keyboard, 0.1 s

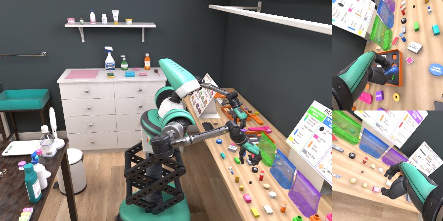R 414 752 1053, -1 100 0, 100 1 -1, 35, tips 15 21 124, 24 72 126, 6 72 126, -10 40 66, -21 40 59. L 514 850 1597, -2 100 4, -60 -4 80, 12, tips 15 -33 125, 23 -61 125, 6 -61 125, -9 -41 58, -21 -40 53. Base. Camera 953, 1 42 91, 100 -2 0

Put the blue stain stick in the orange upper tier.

R> x1 L> d20 f1 w5 i1 e6 j1 x12 ring -1 -1 0 little 0 -1 -1
